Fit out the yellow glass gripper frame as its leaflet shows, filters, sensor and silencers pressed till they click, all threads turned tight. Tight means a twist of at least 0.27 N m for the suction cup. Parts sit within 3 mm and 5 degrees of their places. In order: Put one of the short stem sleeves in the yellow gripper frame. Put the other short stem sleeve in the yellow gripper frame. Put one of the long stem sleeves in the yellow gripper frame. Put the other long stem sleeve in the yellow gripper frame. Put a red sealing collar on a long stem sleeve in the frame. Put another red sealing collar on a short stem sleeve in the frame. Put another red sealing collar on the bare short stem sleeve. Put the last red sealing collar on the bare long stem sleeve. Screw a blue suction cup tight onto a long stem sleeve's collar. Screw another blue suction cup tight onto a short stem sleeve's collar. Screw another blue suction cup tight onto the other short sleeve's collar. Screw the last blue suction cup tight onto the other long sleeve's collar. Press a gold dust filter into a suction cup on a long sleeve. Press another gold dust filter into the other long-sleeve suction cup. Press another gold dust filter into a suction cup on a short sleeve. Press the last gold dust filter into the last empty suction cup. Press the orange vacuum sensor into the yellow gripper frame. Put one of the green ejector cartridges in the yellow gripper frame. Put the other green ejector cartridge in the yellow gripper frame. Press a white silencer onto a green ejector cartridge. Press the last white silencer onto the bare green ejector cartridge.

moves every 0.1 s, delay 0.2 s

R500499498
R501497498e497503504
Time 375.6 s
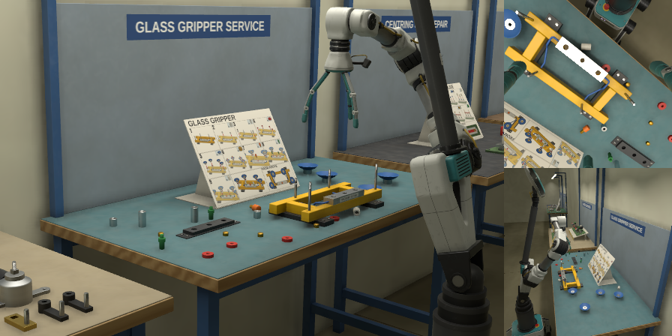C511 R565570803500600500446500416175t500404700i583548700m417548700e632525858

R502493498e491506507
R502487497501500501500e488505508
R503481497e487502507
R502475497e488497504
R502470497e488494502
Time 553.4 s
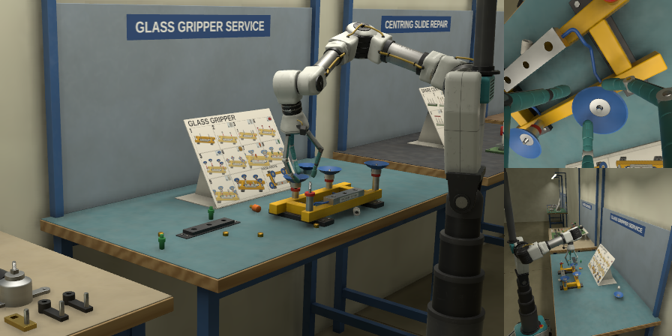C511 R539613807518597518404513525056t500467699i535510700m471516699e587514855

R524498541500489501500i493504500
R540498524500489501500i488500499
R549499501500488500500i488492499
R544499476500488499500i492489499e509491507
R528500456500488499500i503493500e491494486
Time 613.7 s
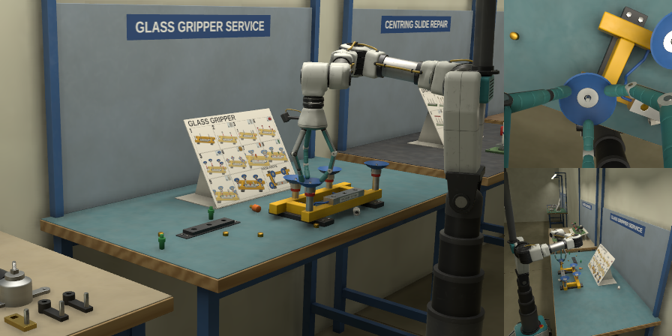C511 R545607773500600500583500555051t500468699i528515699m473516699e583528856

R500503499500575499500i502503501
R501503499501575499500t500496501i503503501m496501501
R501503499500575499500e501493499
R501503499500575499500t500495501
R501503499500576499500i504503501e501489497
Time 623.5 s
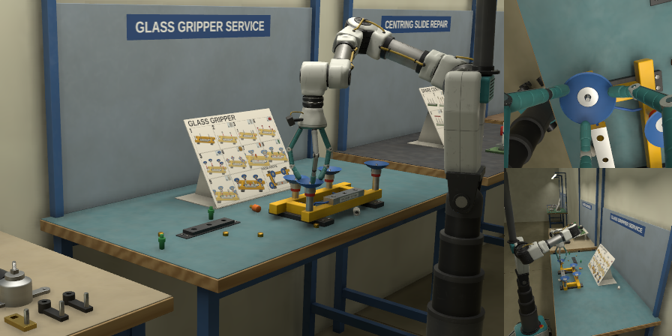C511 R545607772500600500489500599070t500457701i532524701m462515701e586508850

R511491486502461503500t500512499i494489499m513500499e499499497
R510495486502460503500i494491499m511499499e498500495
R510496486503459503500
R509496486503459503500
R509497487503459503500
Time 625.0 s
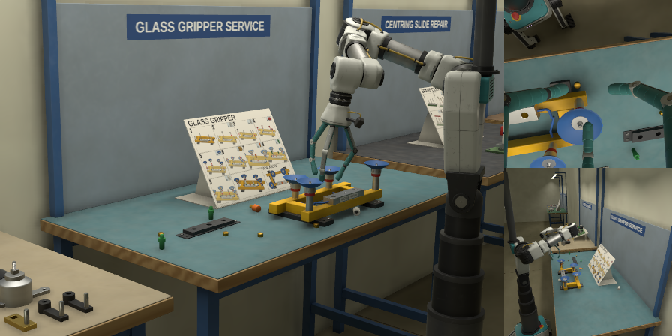C511 R554602758485599503404486474061t500463700i532518700m468518700e582509843

R504525494507467502500e494510493
R503534496505476501500
R502544497503486501500
R501549498
R501545499
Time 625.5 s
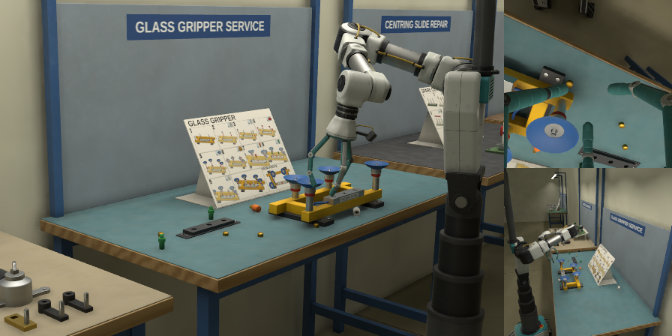C511 R555612755480598504431489428061t500463700i532518700m468518700e580514839

R500536499
R501521499
hold
hold
hold
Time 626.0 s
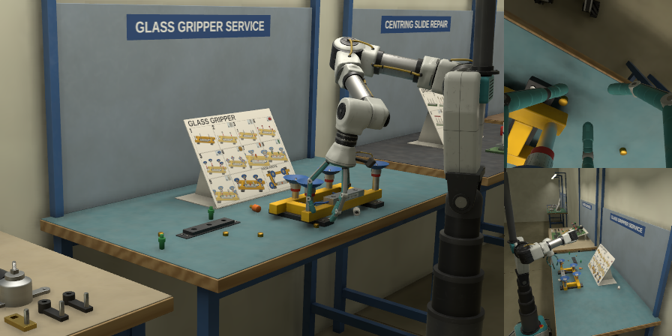C511 R555629755480598504435490424061t500463700i532518700m468518700e576524837

hold
R495504494
R491508489
R488512485
R488513486
R490512493e497506492
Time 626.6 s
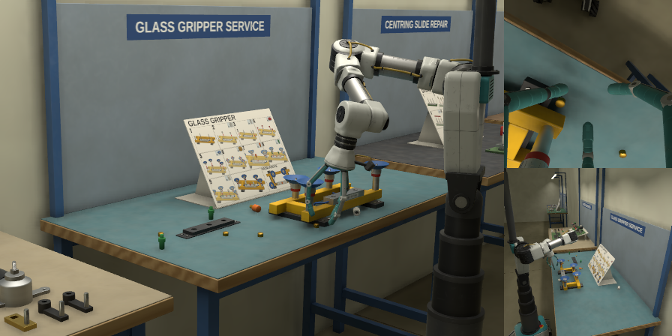C511 R554631754480598504435490424061t500463700i532518700m468518700e575526836

R493510500
R493506507
R492502511
R490500514
R490499514
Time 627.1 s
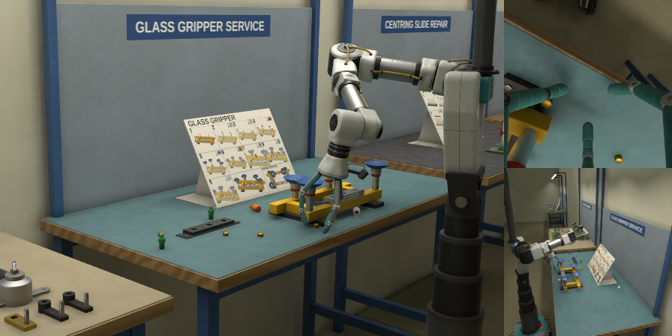C511 R550636752480598504435490424061t500463700i532518700m468518700e574529833

R490499514
R491500513
R492502511
R494504508
hold
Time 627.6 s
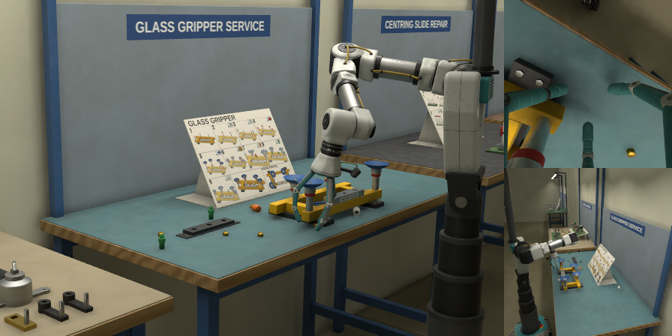C511 R545636759480598504435490424061t500463700i532518700m468518700e576529838

R500503500
R503503495
R507502489
R510502485499500500500t500498501
R512502483
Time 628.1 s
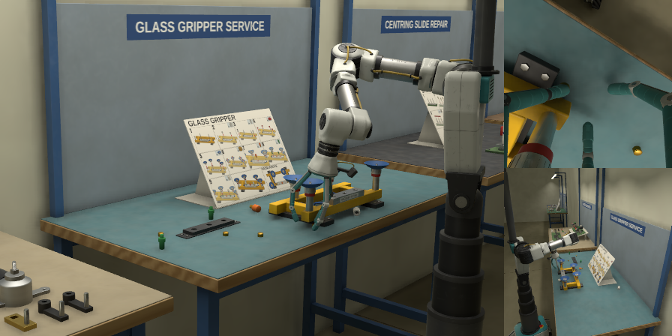C511 R544637761480598504435490424059t500465699i532518700m468518700e576529840

R511502483
R511500483
R511499483
R510499485
R508499489
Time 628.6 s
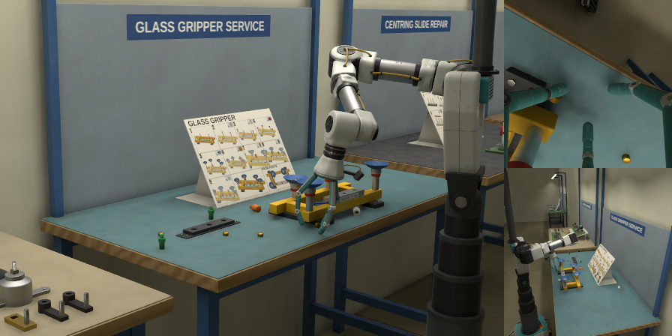C511 R548638754480598504435490424061t500463700i532518700m468518700e575530835

hold
R502498498
R501497499
R500496499
R500496499
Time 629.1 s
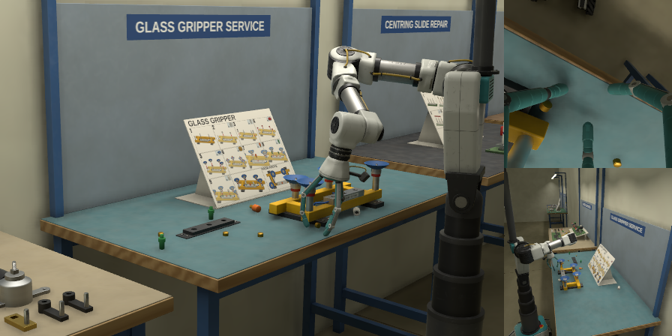C511 R551637750480598504435489424061t500463700i532518700m468518700e574531832

hold
hold
hold
R501491498
R501483498
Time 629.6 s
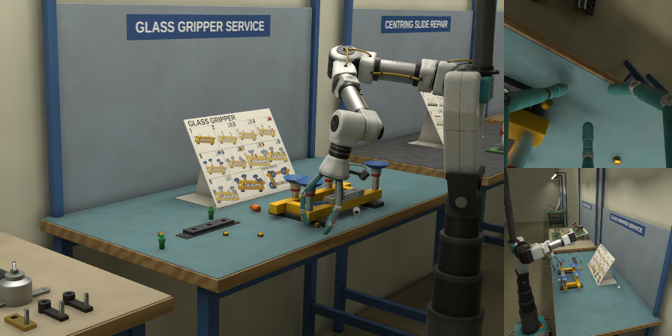C511 R551636751480598503435489424061t500463700i532518700m468518700e574530832

R501478499e503484501
R501480499e503484501
R500486499
hold
hold
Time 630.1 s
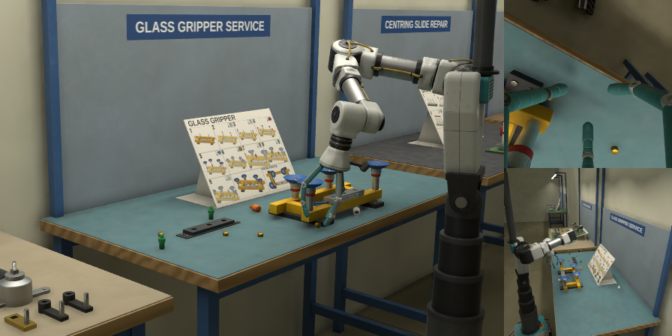C511 R551630751480598503435489424061t500463700i532518700m468518700e575526833

hold
hold
B499507500
B496518500
B493531499
B490542499
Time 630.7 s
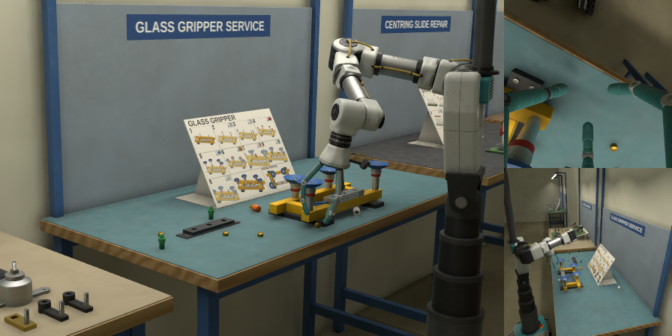C511 R551629750480598503435489424061t500463700i532518700m468518700e575525832

B488551499
B487557499
B486560499
B485560499
B486557499
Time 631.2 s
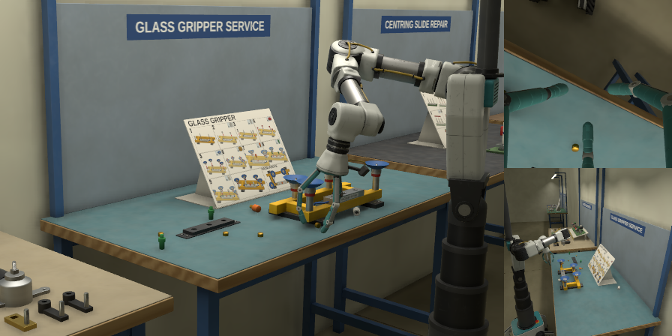C511 R546629725480598504435489425061t500463700i532518700m468518700e570525806

B488552499
B489545500
B491535500
B494524500
B498512500
